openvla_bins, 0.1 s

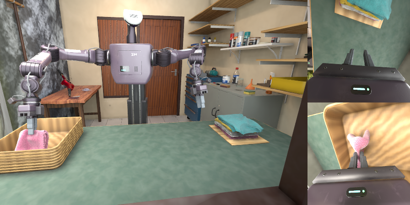R -555 133 716, 4 100 -2, -13 3 99, 8. L 287 20 952, 17 99 4, 29 -1 -96, 30. Base. Camera 453, 0 -96 -27

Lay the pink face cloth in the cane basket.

128 130 133 125 129 127 11 128 128 128 128 128 128 70 128 128 128
